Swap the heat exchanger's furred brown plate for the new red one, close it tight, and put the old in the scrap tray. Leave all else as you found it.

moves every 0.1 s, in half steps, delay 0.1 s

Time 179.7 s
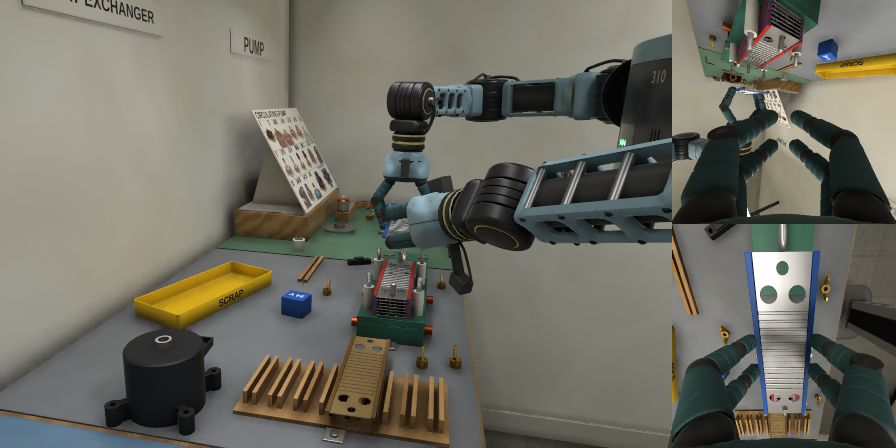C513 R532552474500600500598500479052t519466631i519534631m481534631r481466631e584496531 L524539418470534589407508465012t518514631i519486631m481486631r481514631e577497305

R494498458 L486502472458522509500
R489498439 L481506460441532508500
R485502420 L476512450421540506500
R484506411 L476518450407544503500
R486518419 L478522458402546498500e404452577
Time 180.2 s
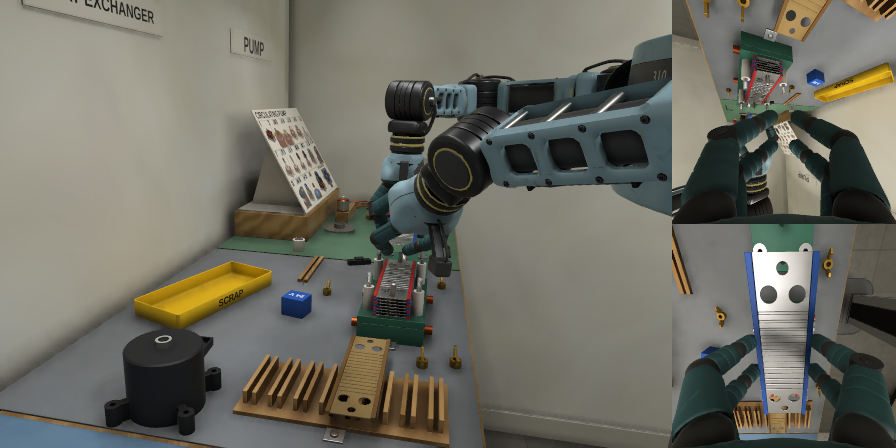C513 R530552463500600500598500479052t519466631i519534631m481534631r481466631e577496523 L520542409484565574401492485012t518514631i519486631m481486631r481514631e573491307

R491538447 L484528471399544492500e391446604
R497548473 L493528484412538489500e404448609
R501536494 L497516496442524493500e437468579
L503506502
hold
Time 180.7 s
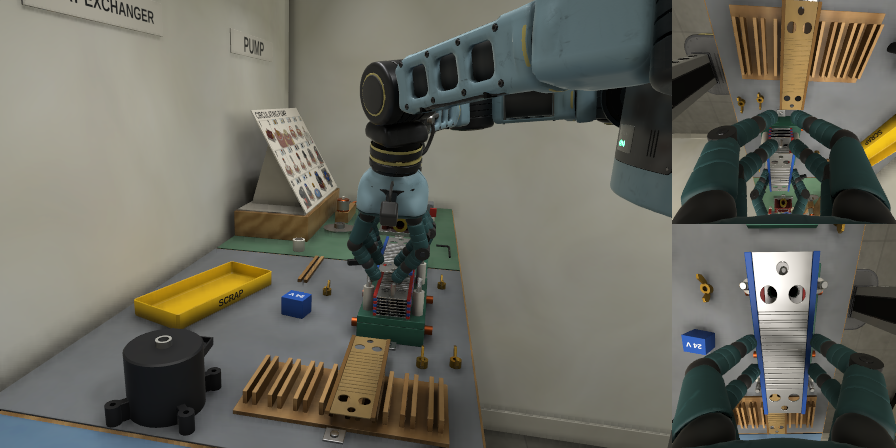C513 R527560452500600500598500479052t519466631i519534631m481534631r481466631e571500514 L516548401503598521402499519012t518514631i519486631m481486631r481514631e554482325

hold
hold
R500498500
hold
L503500506
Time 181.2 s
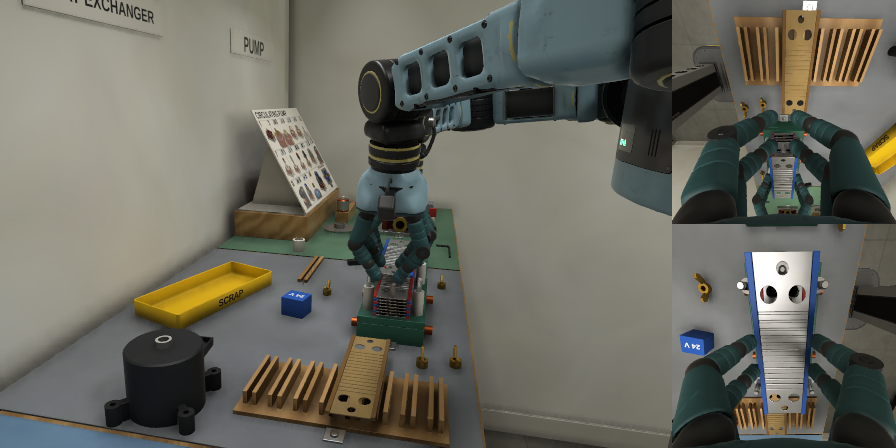C513 R528560451500600500598500479052t519466631i519534631m481534631r481466631e571500514 L517549401504598517402500521012t518514631i519486631m481486631r481514631e553481327

hold
R504498500 L504500505
hold
hold
hold
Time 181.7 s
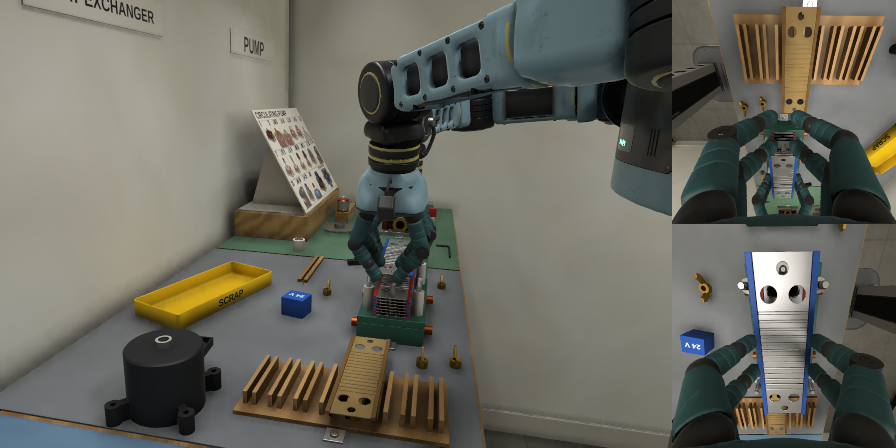C513 R528560451500600500598500479052t519466631i519534631m481534631r481466631e571500514 L517549402504598517402500521012t518514631i519486631m481486631r481514631e553481327

R503508504 Lt500510500i500490500m500490500r500510500
R504518505 Lt500512500i500487500m500488500r500513500
R504526505
R503528504
R502528501 Li500498500
R503526499
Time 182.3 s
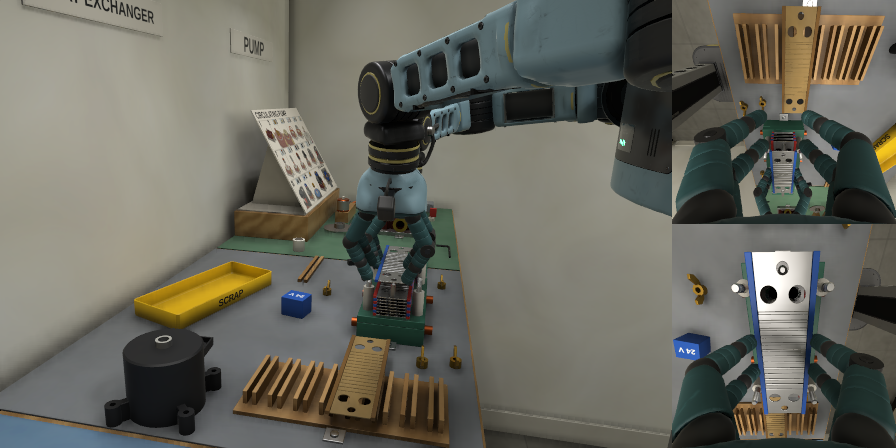C513 R528564452500600500598500479052t519466631i519534631m481534631r481466631e572502514 L517549402504598517402500521036t518526631i519474631m481475631r481526631e553481327

R503520499
R503514502
hold
hold
R502500501
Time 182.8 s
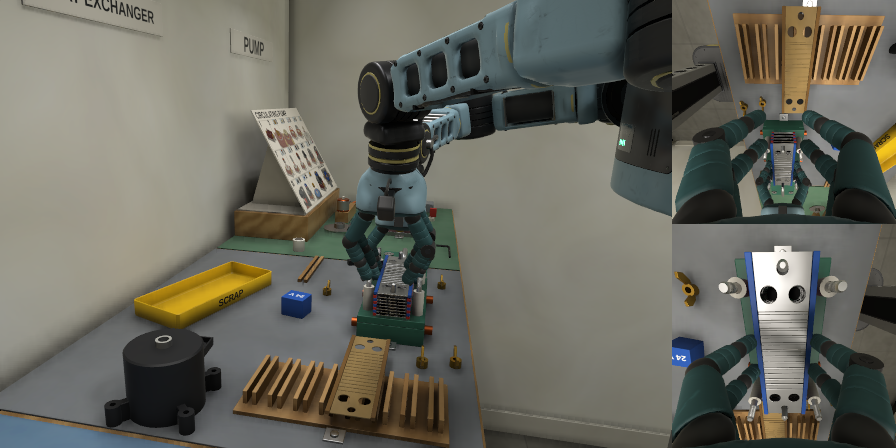C513 R528569452500600500598500479052t519466631i519534631m481534631r481466631e572504514 L517549402504598517402500521037t518526631i519474631m481474631r481527631e553481327

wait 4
R503500502 L503498499
R504500505
hold
hold
hold
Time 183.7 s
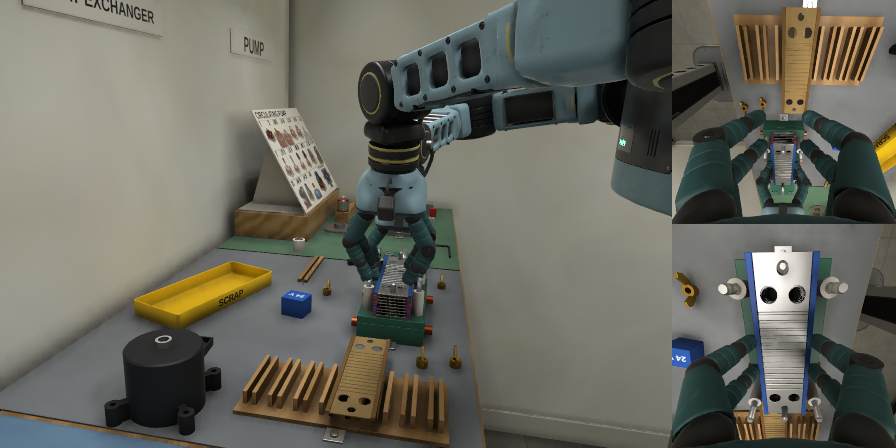C513 R528569452500600500598500479052t519466631i519534631m481534631r481466631e572504514 L517549402504598518402500521037t518526631i519474631m481474631r481527631e553481327

L503498502
hold
Rt500507499i500489499m500489499r500512498
Rt500501500i500499500m500499500r500501500
R503498504t500498500i500502500m500502500r500498500
Rt500496500i500504500m500504500r500496500
R503486504t500495500i500505500m500505500r500495500
R502462501
R505442512
R511434538m500501500
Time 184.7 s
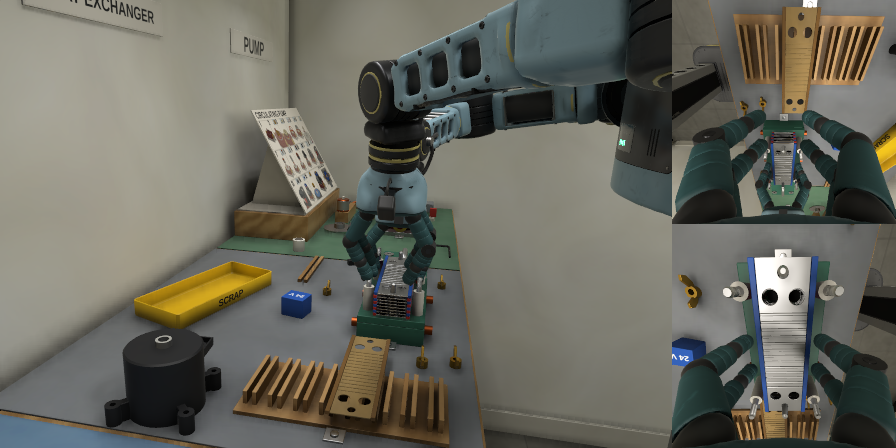C513 R528567453500600500598500479063t518460631i519540631m481540631r481461631e572503515 L517549402504598517402500521037t518526631i519474631m481474631r481527631e553481327

R518444570
R524466601
R529488620
R530498627
R531502628
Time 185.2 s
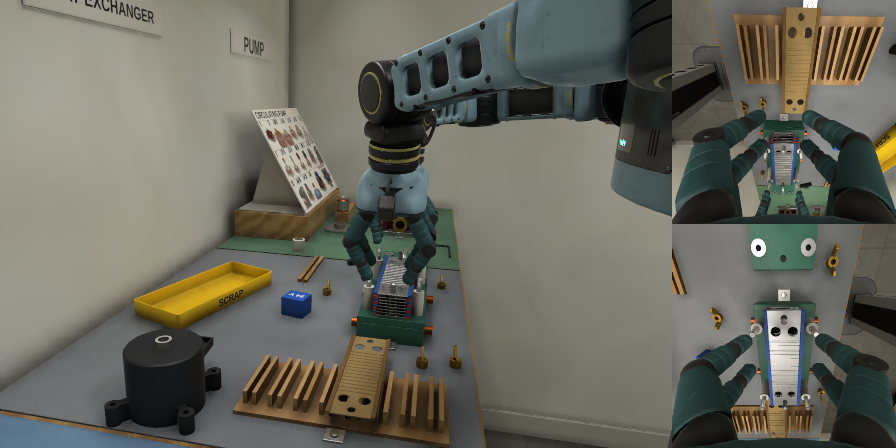C513 R531557468499600499598501479065t518459631i519540631m481540631r481460631e580498527 L517549402504598518402500521037t518526631i519474631m481474631r481527631e553481327

R530502627
R531504625
R531504625
R530510622e576490540
R528524614e566494530
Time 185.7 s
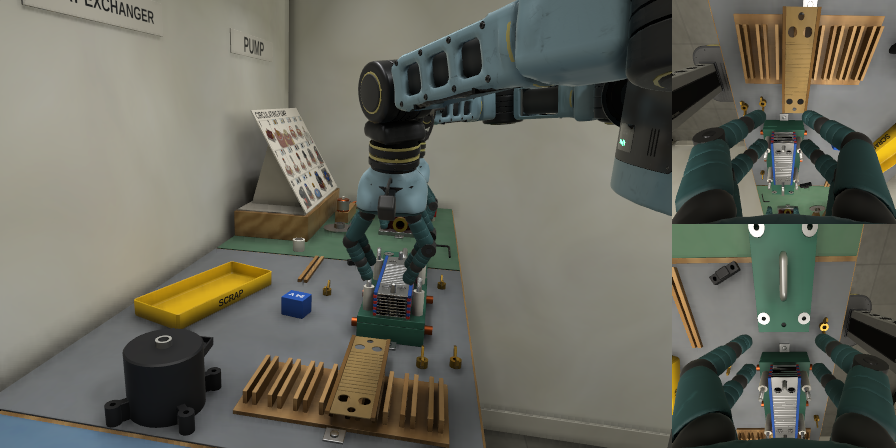C513 R537557496500600499598500479065t518459631i519540631m481540631r481460631e599497542 L517549402504598517402500521037t518526631i519474631m481474631r481527631e553481327

R522548591
R514574553
R508578523
R503552504
hold
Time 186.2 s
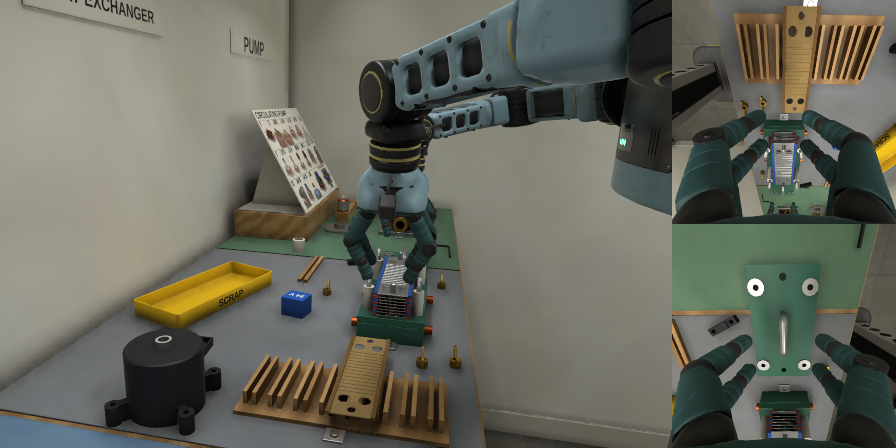C513 R541569514500600499598500479065t518459631i519540631m481540631r481460631e609499546 L517549402504598517402500521037t518526631i519474631m481474631r481527631e553481327

hold
R503498499
hold
R502502501t500506500i500495500m500495500r500505500
R500512500
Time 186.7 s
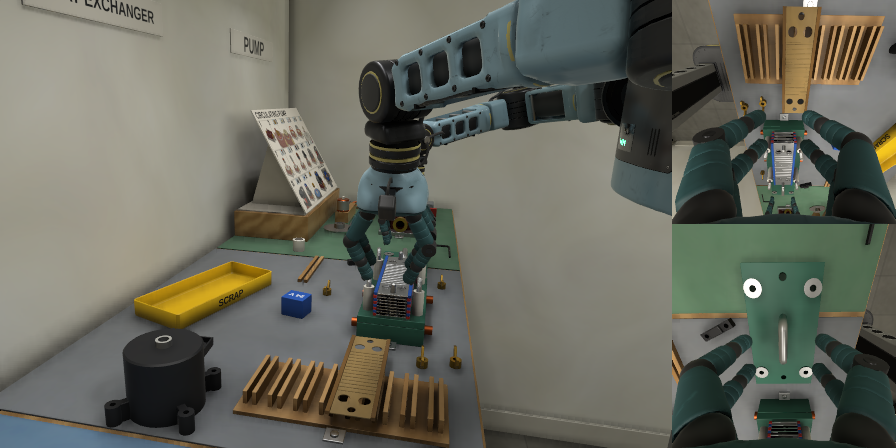C513 R541572514500600500598500479065t518459631i519540631m481540631r481460631e609500546 L517549402504598517402500521037t518526631i519474631m481474631r481527631e553481327

R500520500t500505500i500495500m500495500r500505500
R500522500t500505500i500495500m500495500r500505500
R503522499t500505500i500495500m500495500r500505500
R503520499t500505500i500495500m500495500r500505500
R503520499t500505500i500495500m500495500r500505500
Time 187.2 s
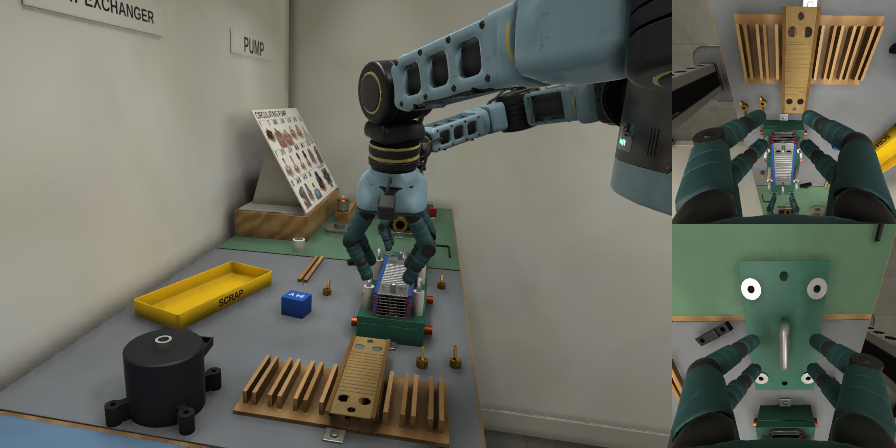C513 R541576514500600500598500479050t518468631i519534631m481534631r481466631e608501546 L517549402504598517402500521037t518526631i519474631m481474631r481527631e553481327

R503520499t500505500i500495500m500495500r500505500
R503520499t500504500i500495500m500495500r500505500
R501520498t500504500i500495500m500495500r500505500
R501520498t500504500i500495500m500495500r500505500
R503520499t500504500i500495500m500495500r500505500
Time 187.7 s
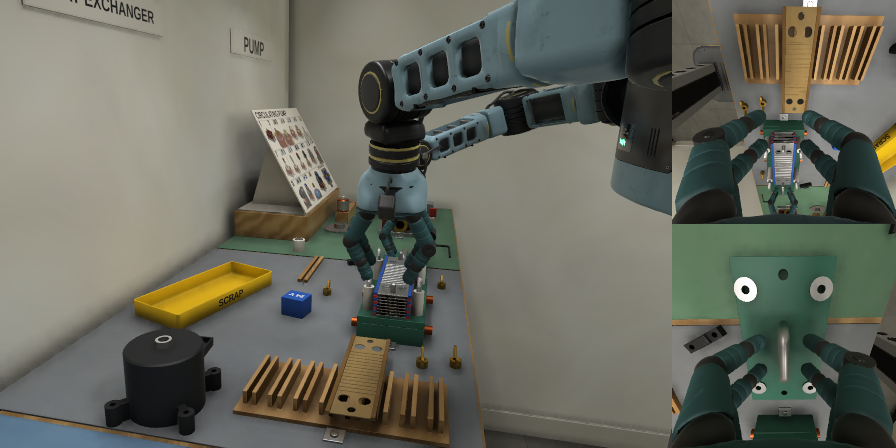C513 R541580514500600500598500479036t518475631i519527631m481527631r481473631e607503545 L517549402504598517402500521037t518526631i519474631m481474631r481527631e553481327

R503516499t500504500i500494500m500495500r500504500
R503510499t500504500i500495500m500495500r500504500
Rt500504500i500494500m500495500r500504500
Rt500504500i500495500m500495500r500504500
Rt500504500i500495500m500495500r500504500
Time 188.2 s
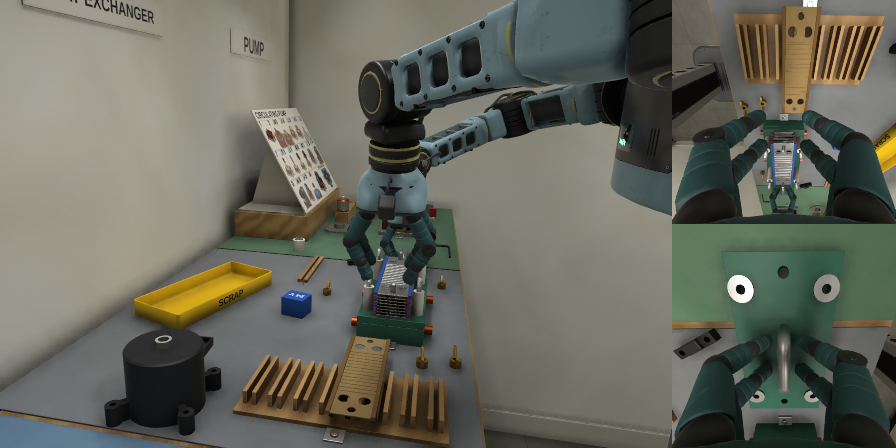C513 R541584514500600500598500479022t518481631i519519631m481519631r481480631e607504545 L517549402504598517402500521037t518526631i519474631m481474631r481527631e553481327

Rt500504500i500495500m500495500r500504500
Rt500504500i500495500m500495500r500504500
Rt500504500i500495500m500495500r500504500
Rt500504500i500495500m500495500r500504500
Rt500504500i500495500m500495500r500504500
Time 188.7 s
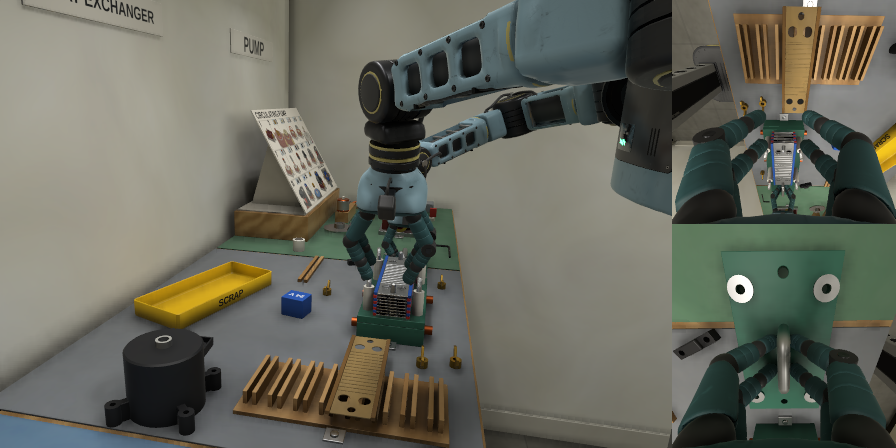C513 R541584514500600500598500479008t518487631i519512631m481512631r481485631e607504545 L517549402504598517402500521037t518526631i519474631m481474631r481527631e553481327

Rt500504500i500494500m500495500r500504500
Rt500504500m500495500r500504500
Rt500504500i500500499r500504500
Rt500499500r500504500
R502496501i500500499r500504500
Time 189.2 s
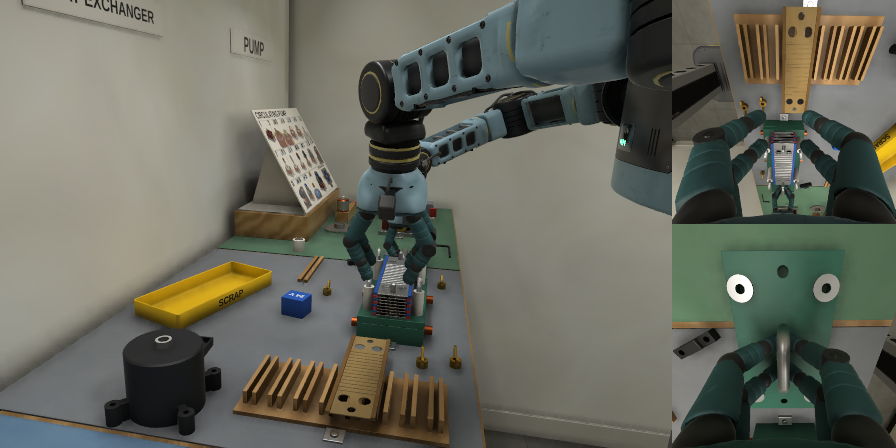C513 R541584514500600500598500479000t518493631i519508632m481506632r481491631e607504545 L517549402504598517402500521037t518526631i519474631m481474631r481527631e553481327

R503492499t500504498i500494497m500494497r500505498
R503482499t500515493i500479489m500478488r500519489
R501470498t500523487i500467478m500467476r500531478
R500448500t500522486i500468476m500465473r500533475
R501418498t501523485i500467474m500464470r500534473
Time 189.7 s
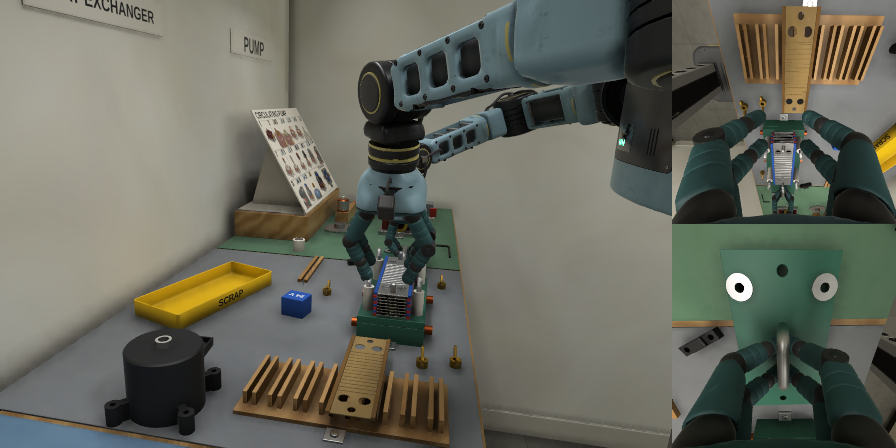C513 R541581514500600500598500479000t518496629i519503629m481503630r481495630e607503545 L517549402504598517402500521037t518526631i519474631m481474631r481527631e553481327

R502392497
R502380497e508464507
R499386486e495466502
R494402462e478474494
R487426433e456484484
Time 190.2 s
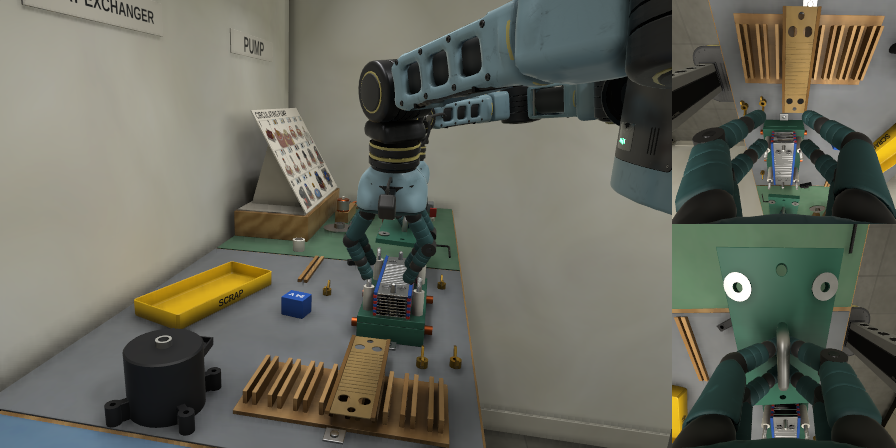C513 R541559513500600500598500479000t518498628i519501629m481503630r481495629e610497547 L517549402504598517402500521037t518526631i519474631m481474631r481527631e553481327

R482454410e437492474
R479480394e427498466
R479494390e424504460
R480498388e424502455
R480498388500500500500
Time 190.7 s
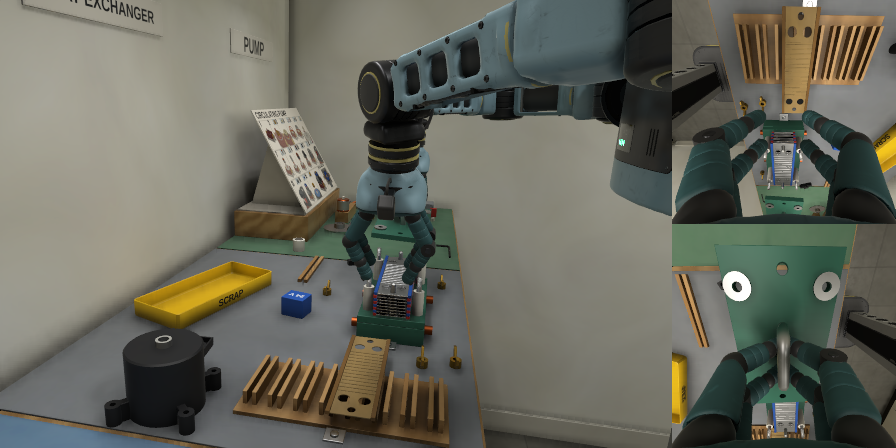C513 R536552493500600500598500479000t518498628i519501629m481503630r481495629e598495542 L517549402504598517402500521037t518526631i519474631m481474631r481527631e553481327

R479498390
R479496390
R479496390
R479496390
R481498395
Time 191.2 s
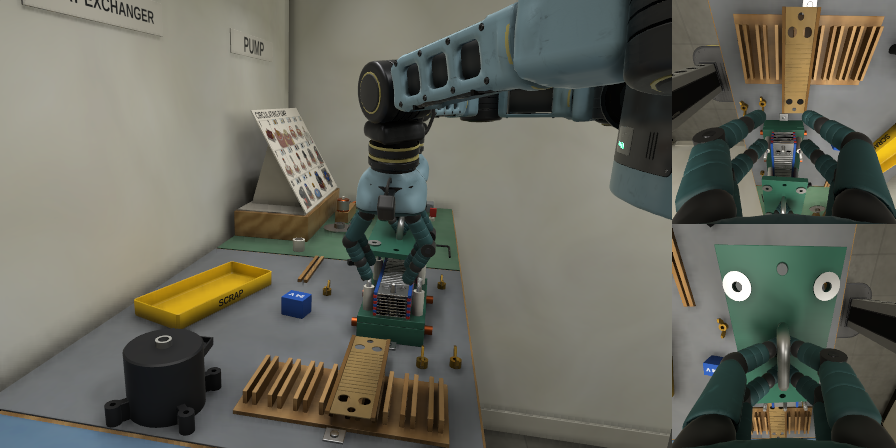C513 R531553468501600501598499479000t518498628i519501629m481503630r481495629e581496529 L517549402504598517402500521037t518526631i519474631m481474631r481527631e553482327

R485502409
R490504432
R496502463
R501498487
hold
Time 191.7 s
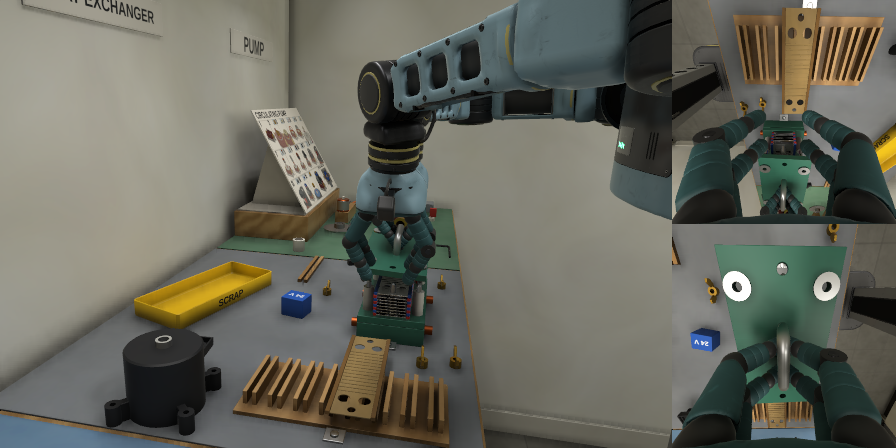C513 R528554452501600501598499479000t518498628i519501629m481503630r481495629e571497515 L517549401504598517402500521037t518526631i519474631m481474631r481527631e553482327

hold
hold
R502502501491498500500
R503512502483496497500
R503516502483498497500
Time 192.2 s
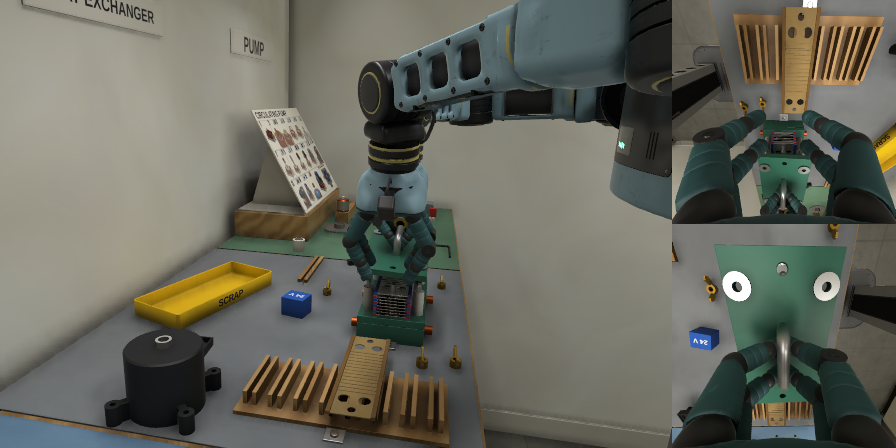C513 R528555452501600498598499479000t518498628i519501629m481503630r481495629e572497515 L517549402504598517402500521037t518526631i519474631m481474631r481527631e553482327

R504516505490498497500
R503512502
R504512500
R503512499
R503512499i500466472
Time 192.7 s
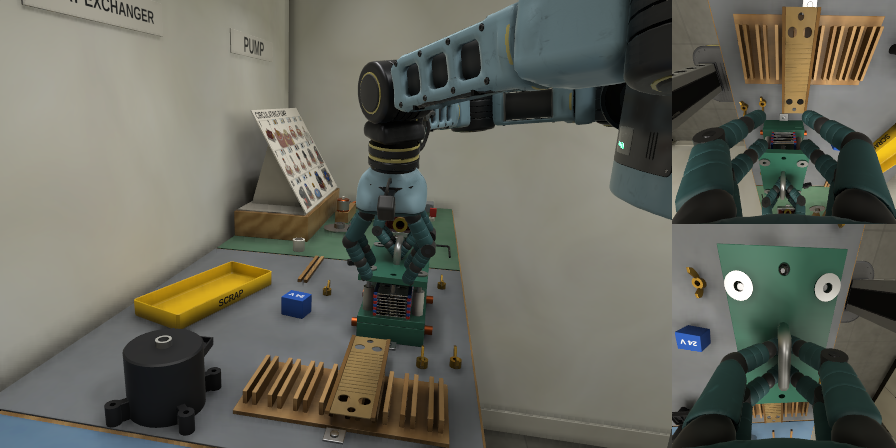C513 R528559452503600492598496481000t518498628i519504630m481503630r481495629e573501517 L517549402504598517402500521037t518526631i519474631m481474631r481527631e553482327

R502512501i500465471
R503512502
R503510502
R503508502
R503504499
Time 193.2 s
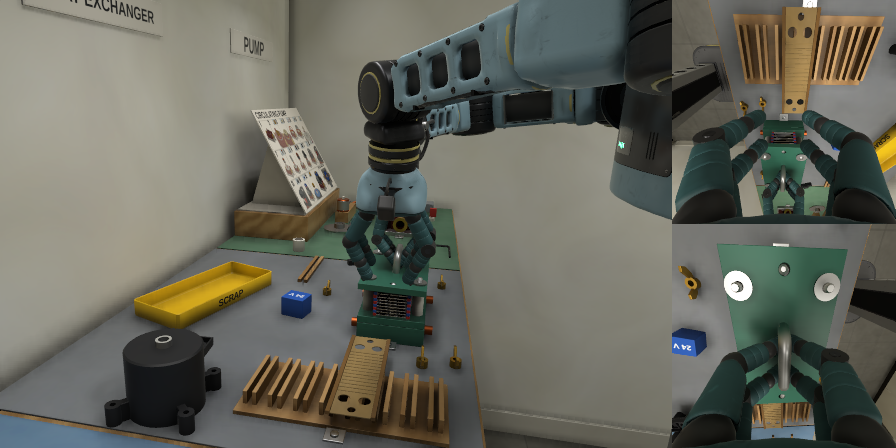C513 R528563452503600492598496481000t518498628i519506631m481503630r481495629e573502517 L517549402504598517402500521037t518526631i519474631m481474631r481527631e553482327

hold
Ri500462469
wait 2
R504502500t501508496i500479487m500483489r500518490 L503498499t500502500i500498500m500498500r500502500
Rt500496502i500501499m500504500r500497501 L503496499
Rt500483503i500512500m500515501r500485502
R502500501t501477502i500521499m500523500r500477501
